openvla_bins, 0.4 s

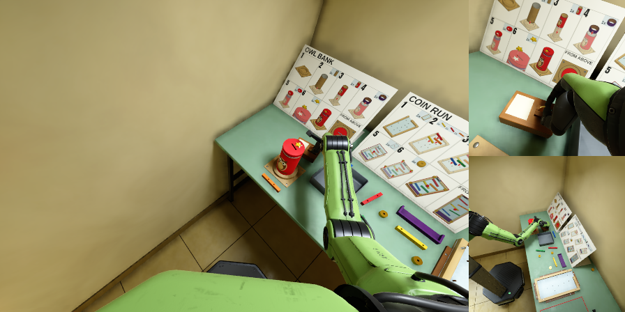R 340 -31 839, -19 38 91, 70 -60 39, 0, tips 18 38 106, 19 51 108, 7 44 68, -10 40 60. Base. Camera 722, 0 -56 -83

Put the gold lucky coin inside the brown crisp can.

128 123 120 128 128 129 2 128 128 128 128 128 128 128 128 125 128 129 126 128 128 128
